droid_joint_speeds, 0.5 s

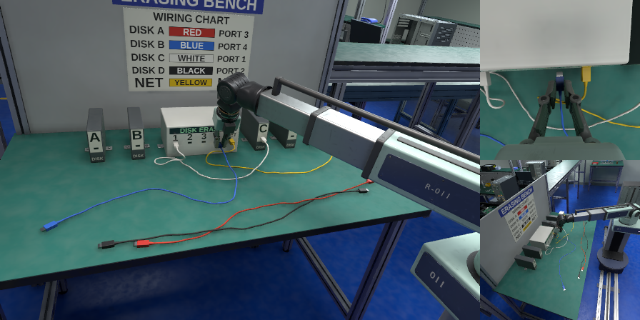R joints 57 94 133 129 -12 -76 35, 442 -689 866, 0 -37 -93, -100 1 0, 14. Torso joints 535. Base. Camera 737 226 1364, -33 -80 -50, -94 32 10

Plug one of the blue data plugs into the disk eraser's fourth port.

[0.03, -0.01, 0.013, 0.013, 0.00, 0.02, -0.03, 1.00, 0.000, 0.000, 0.000, 0.002]
